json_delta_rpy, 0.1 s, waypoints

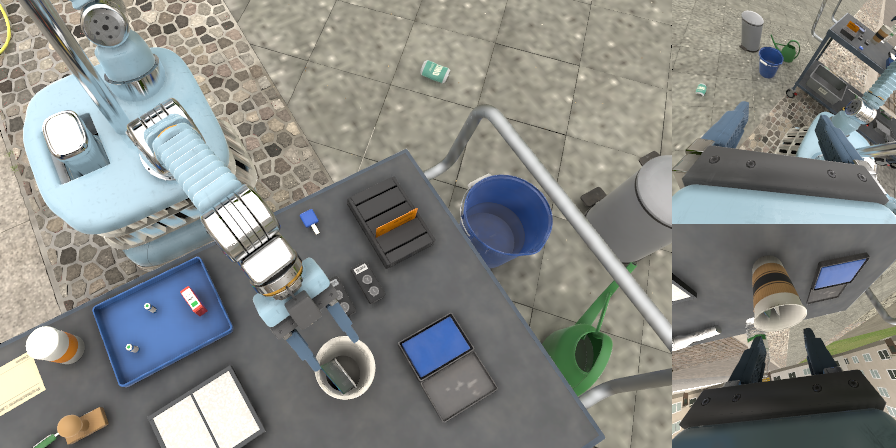R 163 -844 962, 16 -70 -69, 99 12 11, 54. L 390 299 950, 29 -79 -54, -88 -44 18, 94. Camera 117 -925 1640, 19 32 -93, 88 -48 1

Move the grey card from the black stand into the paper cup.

{"right": {"position": {"x": -0.8, "y": 21.4, "z": 51.0}, "rotation": {"roll": -3.6, "pitch": -5.3, "yaw": -5.3}, "grip": 1.00}, "left": {"position": {"x": 0.0, "y": 0.2, "z": 0.0}, "rotation": {"roll": -0.1, "pitch": -0.1, "yaw": 0.0}}}
